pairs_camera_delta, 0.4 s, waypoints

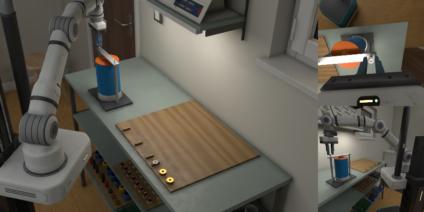R -299 -312 2001, 0 83 55, -51 -48 72, 21. Base. Camera 1099, 0 -84 -54

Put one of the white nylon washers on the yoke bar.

position x=+0 y=+1 z=+2 rotation rx=-0.3 ry=+0.1 rz=-0.1 grip=-21 | base forward=+0 left=+0 turn_left=+0.0
